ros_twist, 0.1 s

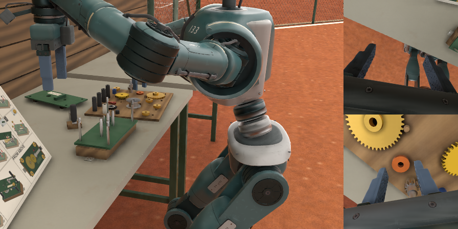R 351 -538 47, -1 -1 -100, 60 80 -1, 45. L 417 322 317, 0 0 -100, 0 -100 0, 80. Base. Camera 118 1154 559, 5 -93 -35, -100 -6 2

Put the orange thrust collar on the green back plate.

right_twist: {linear: {x: 0.001, y: 0.000, z: -0.056}, angular: {x: 0.00, y: 0.00, z: 0.00}}
right_gripper: {position: 0.045}
left_twist: {linear: {x: 0.000, y: 0.000, z: 0.000}, angular: {x: 0.00, y: 0.00, z: 0.00}}
left_gripper: {position: 0.080}
cmd_vel: {linear: {x: 0.000, y: 0.000}, angular: {z: 0.00}}
